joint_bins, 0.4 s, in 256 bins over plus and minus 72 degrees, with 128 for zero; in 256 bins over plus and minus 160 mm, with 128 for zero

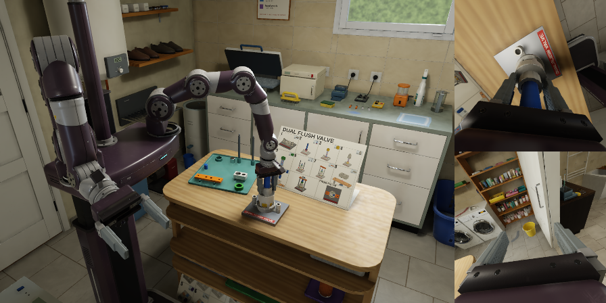R joints 31 -4 44 128 -24 -61 -169, 448 -332 1277, 94 -16 -31, -20 -98 -10, 94. L joints 32 62 12 89 0 16 107, 408 410 953, 0 0 -100, -65 -76 0, 56. Torso joints 921. Base. Camera 874 -706 1746, -45 77 -45, 86 50 -1

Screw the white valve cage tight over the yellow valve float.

128 128 128 128 128 128 128 255 128 128 128 128 128 128 129 89 128 128 128 128
